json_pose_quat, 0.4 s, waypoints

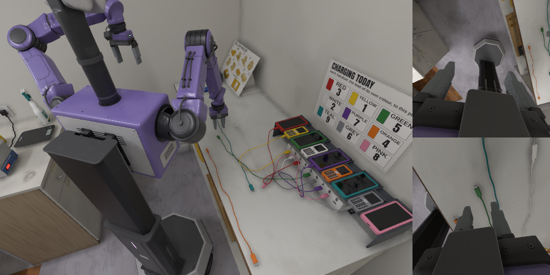R 481 -212 95, 0 0 -100, 52 -85 0, 36. L 388 173 487, 0 0 -100, 0 -100 0, 94. Base. Camera -364 -493 828, 68 30 -67, 33 -94 -9
{"right": {"position": [0.481, -0.212, 0.095], "rotation": [0.002, 0.963, 0.270, -0.002], "gripper": 0.036}, "left": {"position": [0.388, 0.173, 0.487], "rotation": [0.000, 1.000, 0.001, 0.000], "gripper": 0.094}, "base": [0.000, 0.000, 0.000]}

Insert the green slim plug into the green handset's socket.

{"right": {"position": [0.481, -0.211, 0.059], "rotation": [0.000, 0.933, 0.360, -0.002]}}
